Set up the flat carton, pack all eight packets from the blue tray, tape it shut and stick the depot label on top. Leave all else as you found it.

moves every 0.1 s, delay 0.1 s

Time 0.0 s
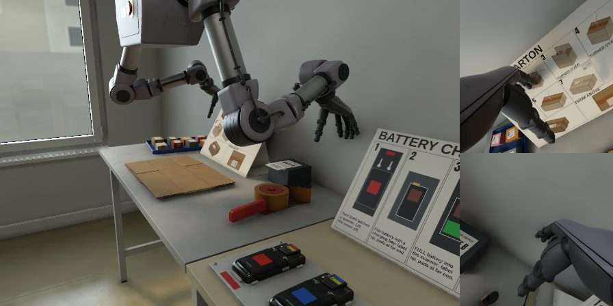C515 R581555504500600501586500551096t515488623i526605624m505606625r484606622l460602603e512532431 L490555616500600500414500449096t515512623i526395624m505394625r484394622l460398603e395525572

hold
R494503504505503505500 L500501498499500500500
R485507511513506513500 L499501496498499500500
R478508516519509519500 L499502494496498499500
R475505517521510521500 L499502493496498499500
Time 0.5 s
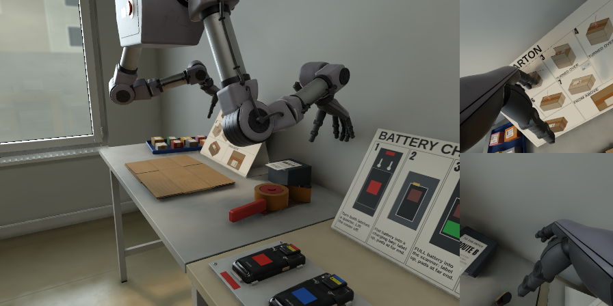C515 R577556508489599512588504547096t515488623i526605624m505606625r484606622l460602603e511532431 L490555615500600498414499449096t515512623i526395624m505394625r484394622l460398603e395525572

R474501517521510522500 L499502493496499499500
R473497516521510522500 L499502493496499499500
R473494515520510523500 L499502494496498499500
R472490515520509523500 L499502494496498500500
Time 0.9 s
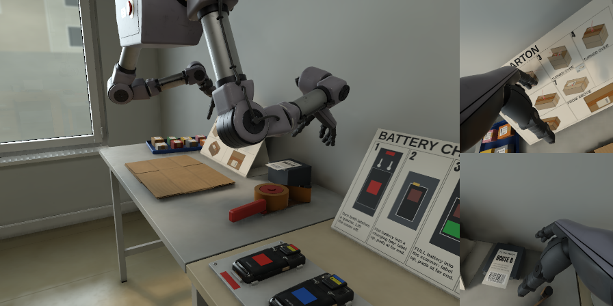C515 R565556516464583542591520537096t515488623i526605624m505606625r484606622l460602603e508532428 L489556612502600492415498447096t515512623i526395624m505394625r484394622l460398603e394524572

R474487514520509523500 L499502493496498500500
R476485512519509523500 L499502493497499499500
R478482510519509524500 L498502493496499499500
R480480508519509524500 L499502493496499499500
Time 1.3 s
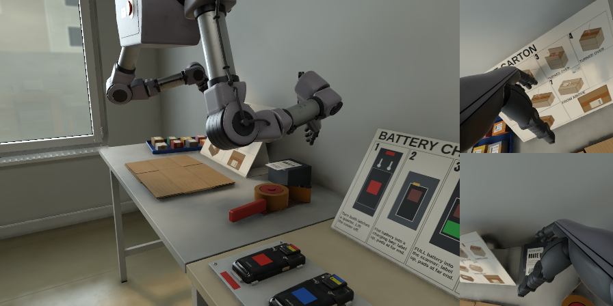C515 R554549522449554567585540534096t515488623i526605624m505606625r484606622l460602603e503533425 L489557609503599487416496445096t515512623i526395624m505394625r484394622l460398603e393524571

R482477507519509524500 L499501494496498499500
R484476504518509525500 L499502493496498499500
R488475501517509525500 L499502494496498500500
R490474500518509525500 L499503494496498500500
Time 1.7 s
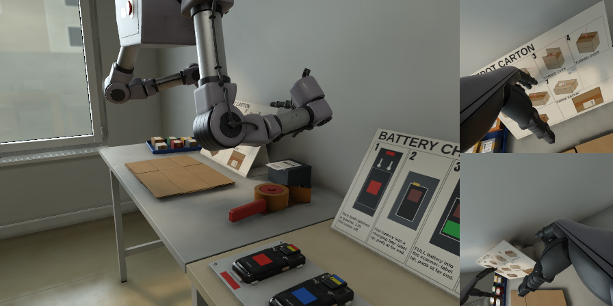C515 R547538525446515583572559536096t515488623i526605624m505606625r484606622l460602603e496533423 L488558606505598482418493443096t515512623i526395624m505394625r484394622l460398603e392524570

R493475498517508524500 L499502494497498500500
R495475495517508525500 L498502495497498499500
R499476492517508525500 L499502495496498499500
R501477491517508525500 L499503495496498500500
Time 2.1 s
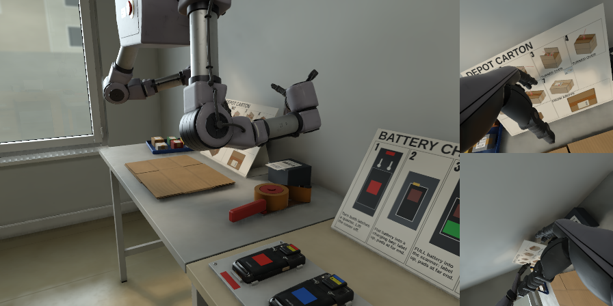C515 R545526523458477588554572544096t515488623i526605624m505606625r484606622l460602603e489533421 L488558603506597477419491442096t515512623i526395624m505394625r484394622l460398603e391524569

R503478489517508525500 L499503495496498500500
R505478486517508526500 L499502495496498500500
R507481484516507526500 L498502495497499500500
R509484483516507526500 L499502495497498500500
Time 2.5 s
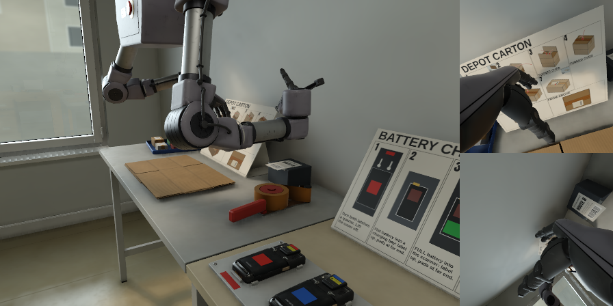C515 R547516518482446582532576557096t515488623i526605624m505606625r484606622l460602603e481532420 L488559601507596472421488440096t515512623i526395624m505394625r484394622l460398603e390523569

R511486481516507525500 L499503495496498499500
R511488480516507526500 L499503495496498499500
R512491479517507526500 L498502495497498500500
R514494477517507526500 L499502494497498500500
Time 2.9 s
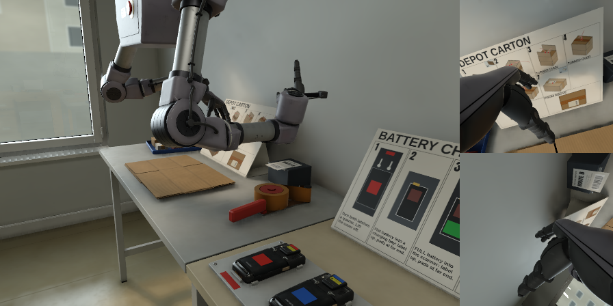C515 R553509510513428568511570571096t515488623i526605624m505606625r484606622l460602603e475530418 L487560599508594467422485439096t515512623i526395624m505394625r484394622l460398603e389523568

R515497475517507526500 L499502495496498500500
R514499475517506526500 L499502496496498500500
R513503475517506526500 L499502496496498500500
R513506475516506526500 L499502495496498500500
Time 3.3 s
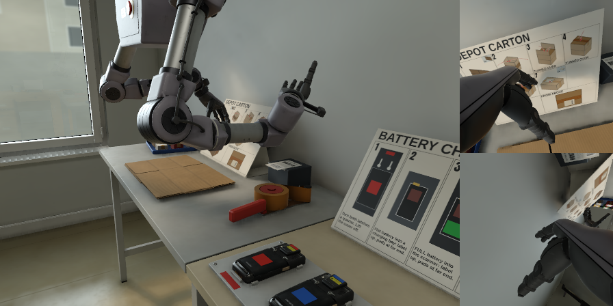C515 R560508499546425548494552585096t515488623i526605624m505606625r484606622l460602603e468529417 L487561597509592463424482437096t515512623i526395624m505394625r484394622l460398603e388523568

R513509476516506526500 L499502496497498500500
R513511475518506526500 L499502496497498500500
R511515476518505526500 L499503496497498500500
R509517476517505525500 L498502496496498500500
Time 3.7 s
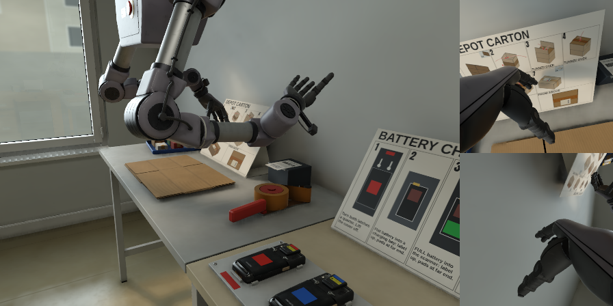C515 R567513488575439527487527595096t515488623i526605624m505606625r484606622l460602603e461526417 L487562595510590458426479436096t515512623i526395624m505394625r484394622l460398603e388522567

R508519478517504525500 L498502496496497500500
R507521479518504525500 L499502496496497500500
R505523480519504526500 L499502495497498500500
R503524482519504526500 L499502495497498500500
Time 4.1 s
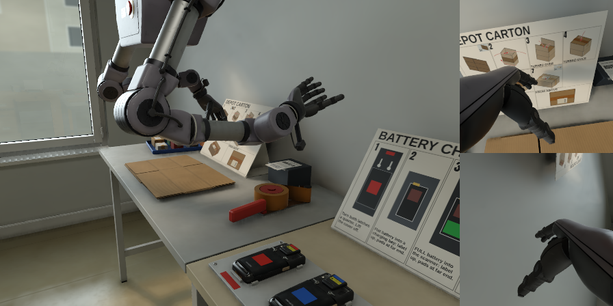C515 R571522478593465511487498599096t515488623i526605624m505606625r484606622l460602603e457524416 L486563593512588454429476434096t515512623i526395624m505394625r484394622l460398603e387522567

R501525485518504525500 L498502496497498500500
R500526487518503525500 L499502496496498500500
R497526490519502525500 L499502496496498500500
R495526493519501525500 L499502496496498500500
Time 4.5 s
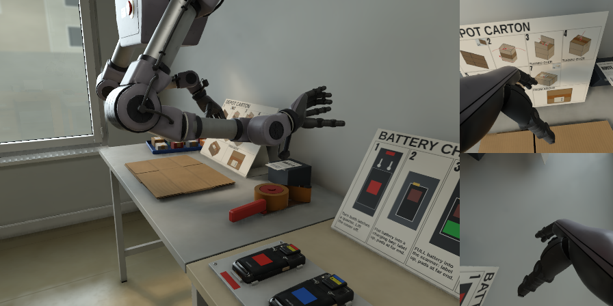C515 R571534472600499503497469595096t515488623i526605624m505606625r484606622l460602603e452522416 L486563591513586450430472434096t515512623i526395624m505394625r484394622l460398603e386521566

R494524497519500524500 L499502496497498500500
R493522499519500525500 L499502497497497500500
R491520501519500525500 L499502496496497500500
R490518502520500524500 L499501496496498500500
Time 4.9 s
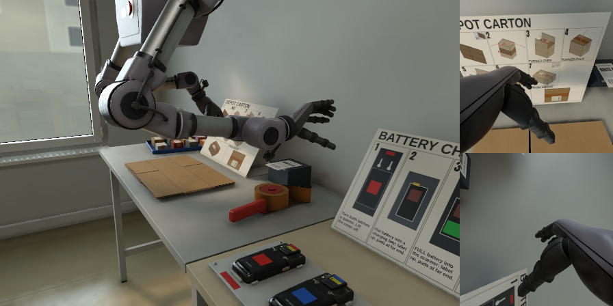C515 R569545471594532507513446583096t515488623i526605624m505606625r484606622l460602603e450520415 L485564589515583447433469433096t515512623i526395624m505394625r484394622l460398603e385521566

R493513503516500518500
R497506501507500509500 L500500499499499500500
hold
hold
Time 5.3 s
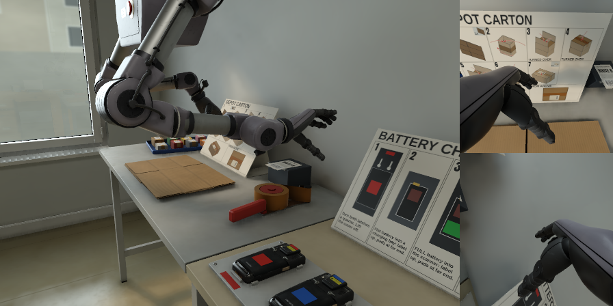C515 R566550472586550514525436573096t515488623i526605624m505606625r484606622l460602603e448519415 L485564588516581444434467433096t515512623i526395624m505394625r484394622l460398603e384520566

R500501501501500501500
R497505502508500509500 L500501499499499500500
R493510504515500518500 L499501498497498500500
R491513505519501523500 L499502496496498500500
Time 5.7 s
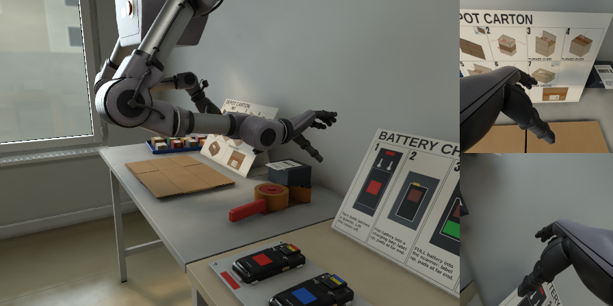C515 R565552472581556518531434568096t515488623i526605624m505606625r484606622l460602603e448519415 L485565588517581444435466432096t515512623i526395624m505394625r484394622l460398603e384520566

R492513505520502524500 L499502497497498501500
R493512505520503524500 L499502497497498501500
R494510505519503524500 L499501496497498500500
R494509506519504524500 L499501496496498500500
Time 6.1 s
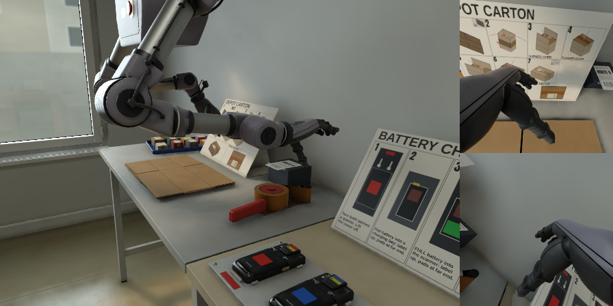C515 R561557475560573534556432548096t515488623i526605624m505606625r484606622l460602603e448519414 L485565586518578440437463432096t515512623i526395624m505394625r484394622l460398603e384520566

R496509506519505524500 L499501497496498500500
R497509506519506524500 L500502497496497500500
R498509506518506524500 L499502497497497500500
R499509506518506525500 L499501497497498500500
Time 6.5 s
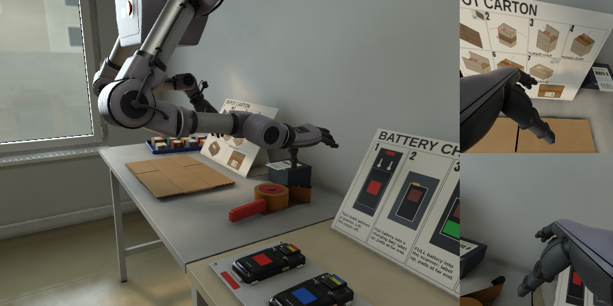C515 R558561478536578551580446526096t515488623i526605624m505606625r484606622l460602603e450520413 L484566585520575437439459432096t515512623i526395624m505394625r484394622l460398603e383519566

R500510508518506525500 L500500497497498500500
R501510510518505525500 L500500498496498501500
R501510512518504525500 L499501497496498501500
R501509514517503526500 L500501498497498500500
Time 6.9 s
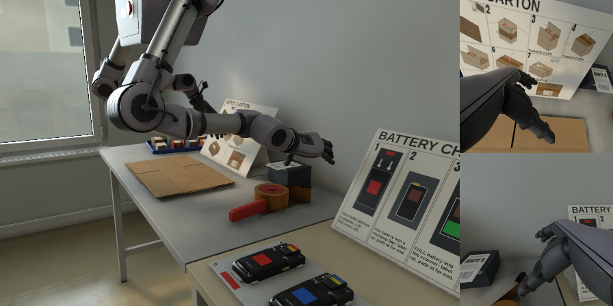C515 R557565482514571569596473509096t515488623i526605624m505606625r484606622l460602603e455521412 L484566584521572434442455432096t515512623i526395624m505394625r484394622l460398603e383519566

R501509516517502526500 L500501498497498500500
R502507517516501526500 L500500498496497501500
R505504518516501526500 L499500498496497501500
R508501518515500527500 L499501497497498500500
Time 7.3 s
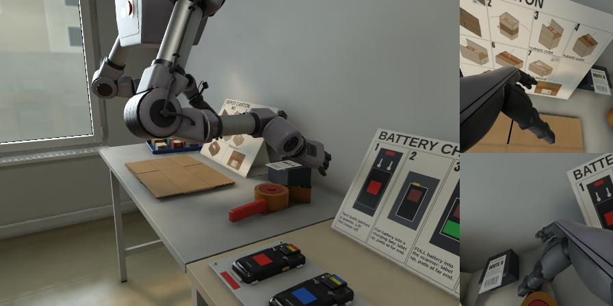C515 R557568490492554584600509504096t515488623i526605624m505606625r484606622l460602603e463524411 L484566582524568431444451433096t515512623i526395624m505394625r484394622l460398603e382519567

R511498518514499528500 L499501497497498500500
R517493517513498528500 L500501497496498500500
R521489516512498528500 L500501498496498501500
R525484514510497527500 L500501498496498501500
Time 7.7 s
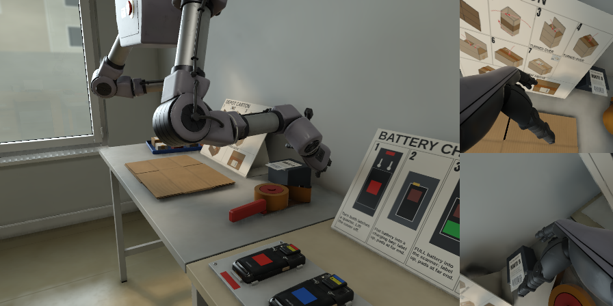C515 R561566498474529592588546510096t515488623i526605624m505606625r484606622l460602603e478528411 L484566581526565428446448434096t515512623i526395624m505394625r484394622l460398603e381518567

R526483510507497523500 L500501498497498500500
R518488504504498514500
L499500499499499500500
R500500500
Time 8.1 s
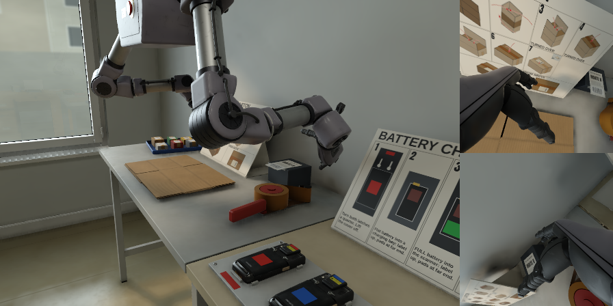C515 R569559501465512593572567518096t515488623i526605624m505606625r484606622l460602603e495528410 L484566581527563427448446434096t515512623i526395624m505394625r484394622l460398603e381518567

hold
hold
B497503500
B491507500
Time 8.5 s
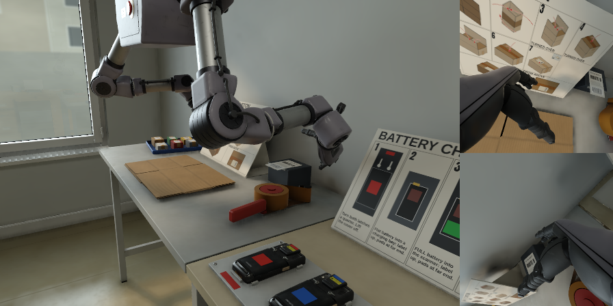C515 R569559501465512593572566518096t515488623i526605624m505606625r484606622l460602603e496528410 L484566580527562427448445434096t515512623i526395624m505394625r484394622l460398603e381518567

B483513500
B476518500
B470523501
B464527501
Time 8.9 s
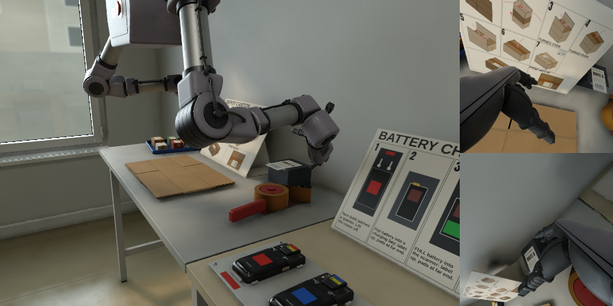C515 R560559502465512593573566518096t515488623i526605624m505606625r484606622l460602603e488528411 L475566581527562427448445434096t515512623i526395624m505394625r484394622l460398603e374518568

B459531501
B453536500
B450539500
B447541501
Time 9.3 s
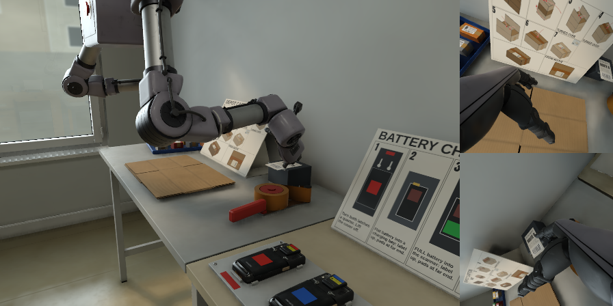C515 R538560505465512593572566518096t515488623i526605624m505606625r484606622l460602603e468528414 L453566584527562427448445434096t515512623i526395624m505394625r484394622l460398603e353518570

B443544501
B442544501
B442545501
B440546501
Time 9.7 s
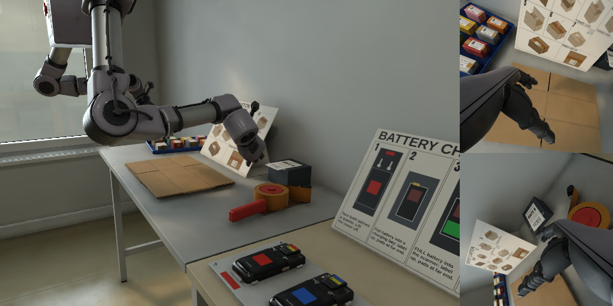C515 R509560509465512593572566518096t515488623i526605624m505606625r484606622l460602603e440528417 L424566588528562427449445434096t515512623i526395624m505394625r484394622l460398603e325518574

B441545501
B442545501
B445543501
B447541500
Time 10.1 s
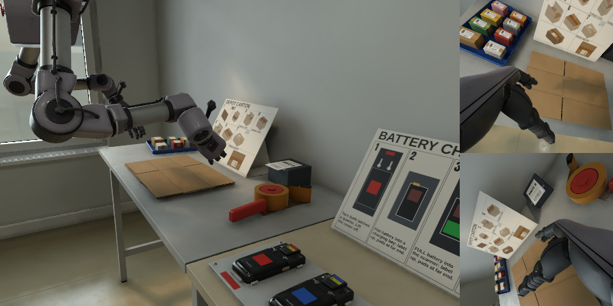C515 R479560513465512593572566519096t515488623i526605624m505606625r484606622l460602603e410528421 L393566591528562427449445434096t515512623i526395624m505394625r484394622l460398603e294518577

B450538500
B456534500
B461530501
B467525501
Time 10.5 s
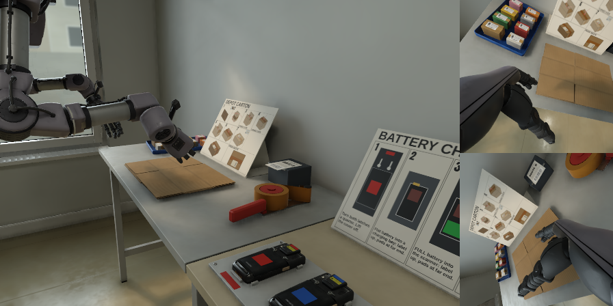C515 R455560516465512593572566519096t515488623i526605624m505606625r484606622l460602603e384528424 L369566594528562427449445434096t515512623i526395624m505394625r484394622l460398603e269518580

B473520501
B480515500
B487510500
hold
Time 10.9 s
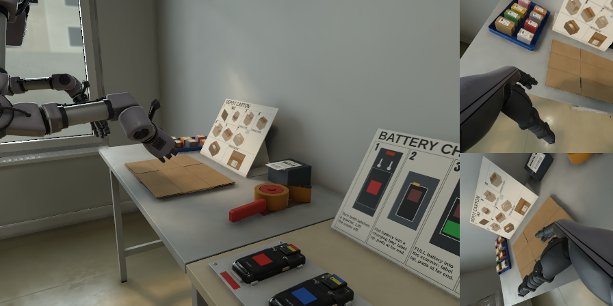C515 R442560518465512593572566519096t515488623i526605624m505606625r484606622l460602603e370528426 L356566596528562427449445434096t515512623i526395624m505394625r484394622l460398603e254518582

hold
L501500500
hold
hold
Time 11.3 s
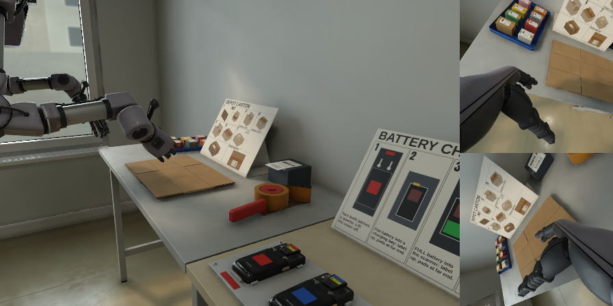C515 R441559518465512593572566519096t515488623i526605624m505606625r484606622l460602603e368528426 L355566596528562427449445434096t515512623i526395624m505394625r484394622l460398603e252518582

hold
Lt511493502i501495498m500498500
Lt543468499i502485493m500490498r499495498l500499499
Lt559437483i503470481m500476494r499485495l499494496
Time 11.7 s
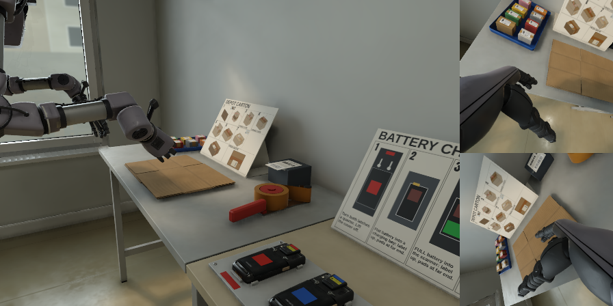C515 R441560518465512593572566519096t515488623i526605624m505606625r484606622l460602603e368528426 L355566596528562427449445434096t521509624i526392624m505393625r484394622l460398603e252518582

Lt546414463i503471479m500461483r497472485l497486489
Lt502412452i503476478m500465480r497470480l496483486
Lt484443466i501489488m500483487r498479484l497486487
Lm500492492r499489490
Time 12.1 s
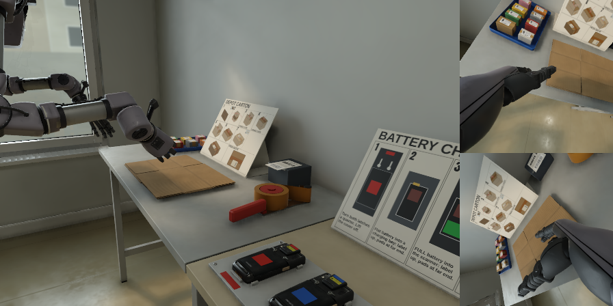C515 R441560518465512593572566519096t515488623i526605624m505606625r484606622l460602603e368528426 L355566596528562427449445434041t575413583i530361603m505352608r481363605l458386595e252518582

Lt489493497m500496495r499495495
Lt493496498m500496496l499496496
Rt511507502i501505498m500502500 Lt495497499
Rt543533499i502515493m500510498r499506498l500501499 Ll499497496
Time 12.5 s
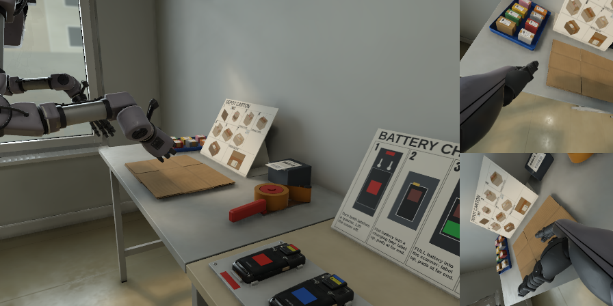C515 R441560518465512593572566519096t515488623i526606624m505606625r484606622l460602603e368528426 L355566596528562427449445434029t557397575i530360601m505347602r480355598l457381590e252518582

Rt559563483i503530481m500524494r499515495l499506496 Ll499498497
Rt546586463i503529479m500538483r497528485l497514489 Ll499498497
Rt502587452i503524478m500535480r497530480l496517486 Lt501500500l499498497
Rt484557466i501511488m500517488l497515487
